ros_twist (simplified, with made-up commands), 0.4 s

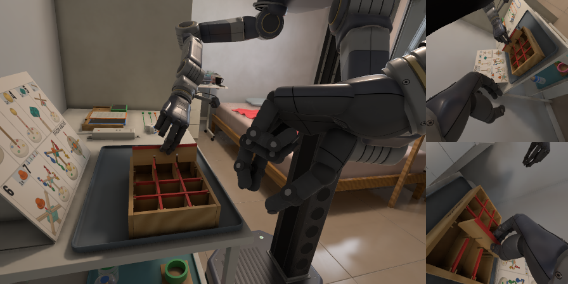R 478 105 903, 43 8 -90, 3 99 11, 0, tips 15 38 124, 24 53 126, 6 55 125, -9 40 60, -20 38 55. L 422 501 1023, 50 0 -87, -29 94 -17, 20, tips 15 -29 124, 24 -64 125, 7 -65 125, -10 -40 66, -21 -39 60. Base. Camera 545 689 1150, -30 -89 -35, -96 28 10

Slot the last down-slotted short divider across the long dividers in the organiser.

right_twist: {linear: {x: -0.004, y: 0.010, z: -0.001}, angular: {x: 0.00, y: 0.00, z: 0.00}}
right_gripper: {position: 0.000}
right_thumb: {thumb_x: 0.000, thumb_y: 0.000, thumb_z: 0.000}
right_index: {index_x: 0.000, index_y: 0.000, index_z: 0.000}
right_middle: {middle_x: 0.000, middle_y: 0.000, middle_z: 0.000}
right_ring: {ring_x: 0.000, ring_y: 0.000, ring_z: 0.000}
right_little: {little_x: 0.000, little_y: 0.000, little_z: 0.000}
left_twist: {linear: {x: 0.000, y: -0.001, z: 0.001}, angular: {x: 0.00, y: 0.00, z: 0.00}}
left_gripper: {position: 0.020}
left_thumb: {thumb_x: 0.000, thumb_y: 0.000, thumb_z: 0.000}
left_index: {index_x: 0.000, index_y: 0.000, index_z: 0.000}
left_middle: {middle_x: 0.000, middle_y: 0.000, middle_z: 0.000}
left_ring: {ring_x: 0.000, ring_y: 0.000, ring_z: 0.000}
left_little: {little_x: 0.000, little_y: 0.000, little_z: 0.000}
cmd_vel: {linear: {x: 0.000, y: 0.000}, angular: {z: 0.000}}
